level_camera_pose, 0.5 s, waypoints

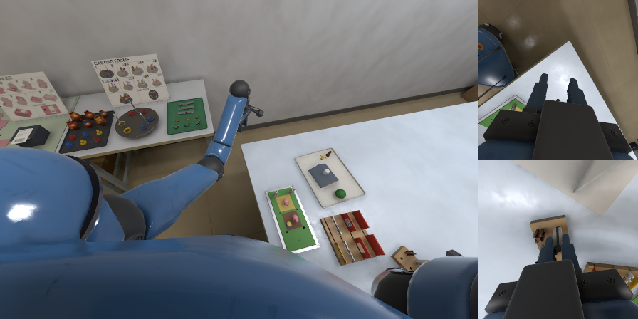R 759 764 -71, 0 100 0, -86 0 -51, 15. L 13 599 568, 5 99 11, 53 -12 84, 36. Base. Camera 850, 0 85 53, 100 0 0
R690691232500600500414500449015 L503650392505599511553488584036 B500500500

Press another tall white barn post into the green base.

R675677248504600501412504453000
